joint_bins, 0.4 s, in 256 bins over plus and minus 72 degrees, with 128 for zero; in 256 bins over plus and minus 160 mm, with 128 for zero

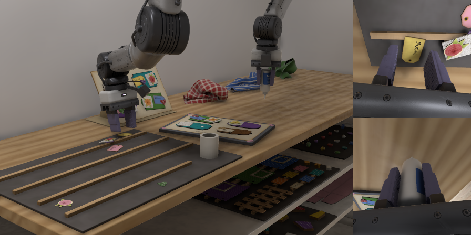R joints 18 65 -103 115 8 -49 -23, 93 -334 109, 0 0 -100, -92 -39 0, 31. L joints -4 11 -29 83 12 -84 13, 286 157 38, -18 1 -98, 23 97 -3, 42. Torso joints 739. Base. Camera -656 1204 441, 57 -78 -26, -81 -59 0

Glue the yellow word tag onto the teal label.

128 128 128 128 128 128 128 76 129 127 128 122 128 133 127 104 128 128 128 128
